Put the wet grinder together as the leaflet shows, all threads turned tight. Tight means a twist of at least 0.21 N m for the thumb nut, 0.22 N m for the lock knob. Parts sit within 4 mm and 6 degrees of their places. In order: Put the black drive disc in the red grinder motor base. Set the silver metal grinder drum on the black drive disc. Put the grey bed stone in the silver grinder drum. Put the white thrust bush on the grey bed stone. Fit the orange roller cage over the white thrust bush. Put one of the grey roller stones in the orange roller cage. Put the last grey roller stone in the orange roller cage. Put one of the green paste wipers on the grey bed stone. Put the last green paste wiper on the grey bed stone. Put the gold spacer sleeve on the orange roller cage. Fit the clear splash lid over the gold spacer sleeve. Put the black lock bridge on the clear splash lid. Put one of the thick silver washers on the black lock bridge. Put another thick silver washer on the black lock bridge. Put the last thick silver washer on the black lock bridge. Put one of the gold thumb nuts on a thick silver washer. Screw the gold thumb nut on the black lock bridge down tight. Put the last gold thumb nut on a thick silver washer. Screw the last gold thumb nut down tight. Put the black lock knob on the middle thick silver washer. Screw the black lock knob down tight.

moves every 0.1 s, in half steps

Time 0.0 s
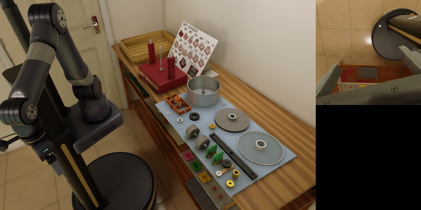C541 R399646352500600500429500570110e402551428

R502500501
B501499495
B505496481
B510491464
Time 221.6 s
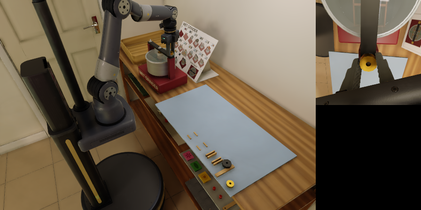C541 R506647535499600500572500570028e452558477

R499500497500604500500
R499500497500602500500
R499500497500582500500
R499500497500556500510
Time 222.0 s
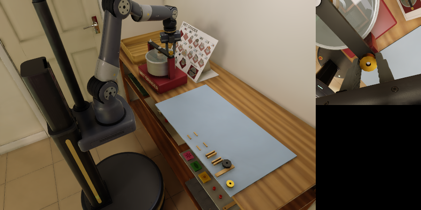C541 R506647535499600500599501510029e452558477

R499500497500510500507
R499500497500466500500
R499498497500428500500
R498498499500404500500
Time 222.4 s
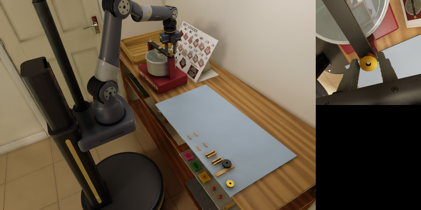C541 R506647534499600500591501541035e452558477

R500498500501394498500
R501498498501392498500
R499498497500392500500
R499500497500392500500
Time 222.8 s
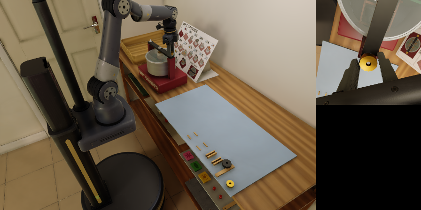C541 R506647534500600500533500594035e452558477

R498500499500392500500
R499498497500392500500
R499498497500392500500
R499498497500392500500
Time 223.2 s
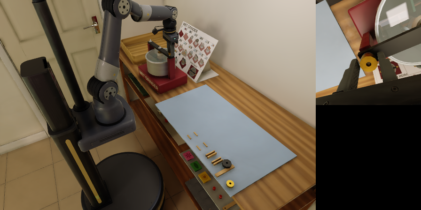C541 R506647534500600500454500589035e452558477

R498498499500394500500
R498498499500392500500
R499500497500392500500
R501500498500392500500
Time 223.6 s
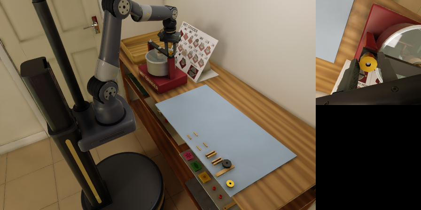C541 R506647534499600500404499528035e452558477

R501500498500392500500
R499498497500392500500
R499498497500394500500
R499498497501394498500
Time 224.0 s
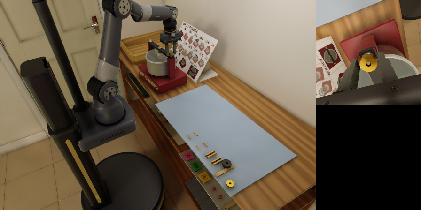C541 R506647535499600500413499450035e452558477

R499500497501394498500
R498498499500392500500
R498498499500392500500
R499500497500396500500
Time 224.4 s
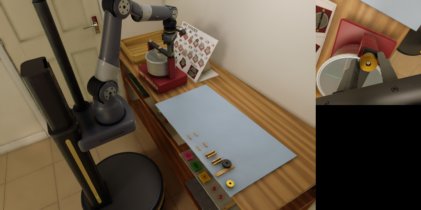C541 R506647535499600500476500403035e452558477

R499500497500414500500
R499498497500444500465
R499498497501490498500
R499498497501536498500
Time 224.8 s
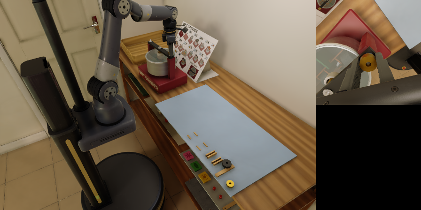C541 R506647535500600500502500400029e452558477

R499498497500574500500
R499498497500596500500
R499498497500606500500
R499498497500608500500
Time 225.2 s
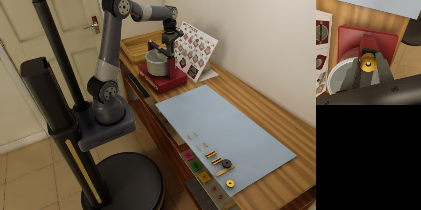C541 R506647535500600500436500423028e452558477

R499498497500608500500
R499498497500606500500
R499498497500608500500
R499498497500608500500
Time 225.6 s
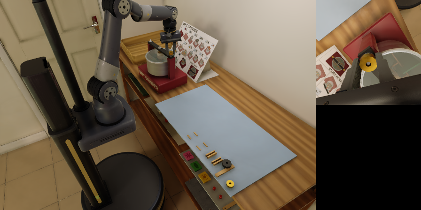C541 R506647535500600500400500493028e452558477

R499498497500608500500
R499498497500608500500
R499498497500608500500
R499498497501608498500
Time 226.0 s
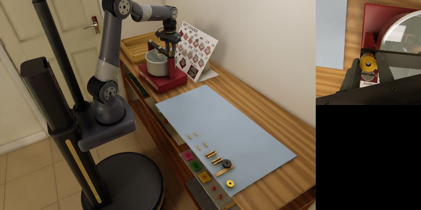C541 R506647535500600500426500568028e452558477

R499498497501608498500
R499498497500606500500
R499498497500608500500
R499498497500608500500
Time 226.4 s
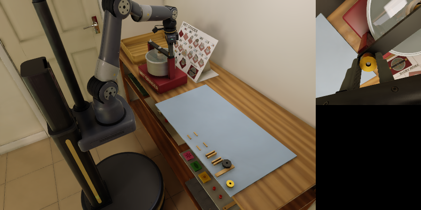C541 R506647535500600500498500600028e452558477

R499498497500606500500
R499498497500608500500
R499498497500606500500
R499498497500608500500
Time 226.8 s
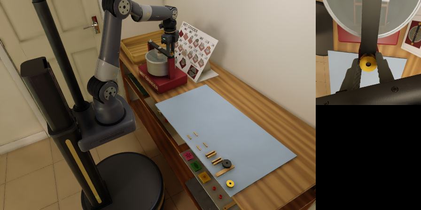C541 R506647535500600500570500571028e452558477

R499498497500608500500
R499496497500604500500
R499496497500586500500
R499496497500562500500
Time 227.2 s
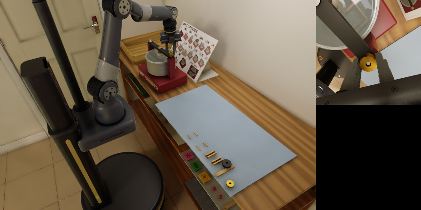C541 R506647535499600500600501509028e452558477

R499496497500532500500
hold
R499496497500502500500
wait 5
R499494497
hold
hold
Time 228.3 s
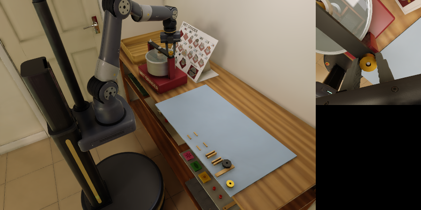C541 R506647535499600500600501500028e452558477

R499494497500478500510
R499494497500452500507
R498496496500424500500
R497500498500404500500
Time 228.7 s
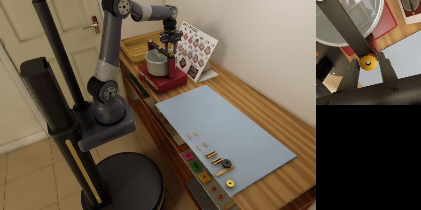C541 R506647534500600500594500533035e452558477

R498500499500394500500
R499498497500394500500
R499498497500392500500
R499500497500392500500
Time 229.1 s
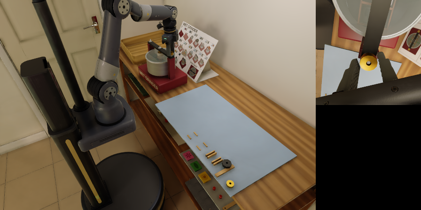C541 R506646534500600500542500591035e451558477

R499500497500394500500
R499498497500394500500
R499498497500394500500
R498498499500394500500
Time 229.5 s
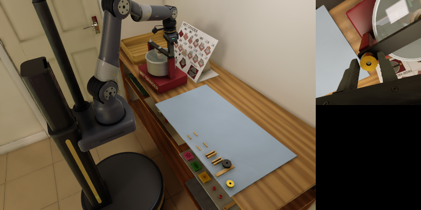C541 R506647534500600500463500593035e451558477

R498500499500394500500
R501500498500394500500
R501498498500392500500
R499498497500392500500
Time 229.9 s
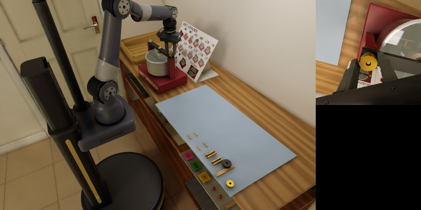C541 R506647535500600500407500538035e452558477

R499498497500394500500
R499498497500394500500
R498500499500392500500
R498500499500394500500
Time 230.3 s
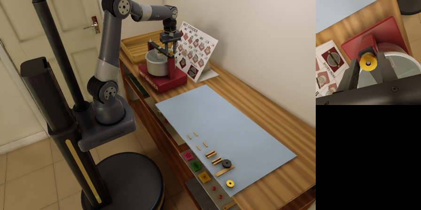C541 R506647535499600500409499460035e452558477

R499498497500392500500
R499498497501392498500
R499498497501394498500
R499498497500396500500
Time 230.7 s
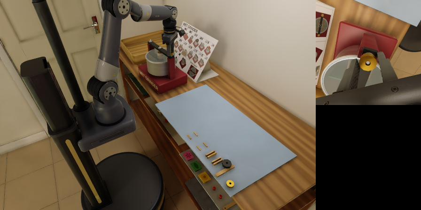C541 R506647534500600500467500406035e451558477

R499498497500416500500
R498500499500444500465
R498500499500490500500
R501498498500536500500
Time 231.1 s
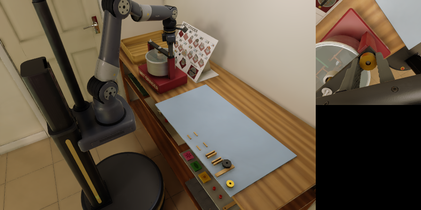C541 R506647535499600500506500400029e452558477

R499498497500576500500
R499498497500600500500
R499498497500610500500
R499498497500610500500
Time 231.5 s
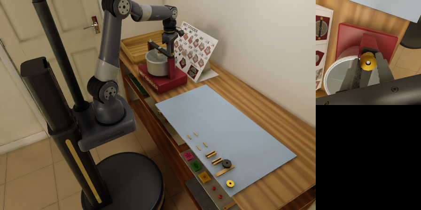C541 R506647535499600500443500418028e452558477

R501498496500612500500
R501498496500610500500
R501498496500610500500
R499498494500610500500
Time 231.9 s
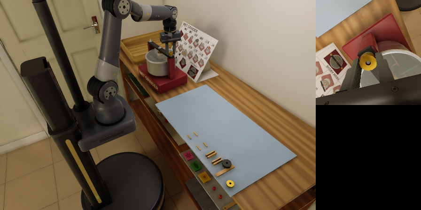C541 R506647535499600500401500487028e452558477

R498498496500612500500
R498498496500612500500
R498498496500612500500
R498498496500610500500
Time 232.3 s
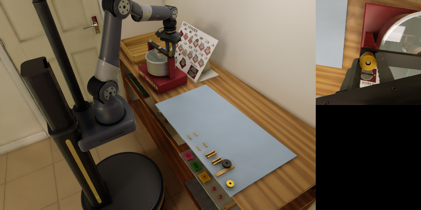C541 R506647535500600500424500565028e452558477

R498498496500610500500
R498498496500610500500
R498498496500610500500
R497498498500610500500
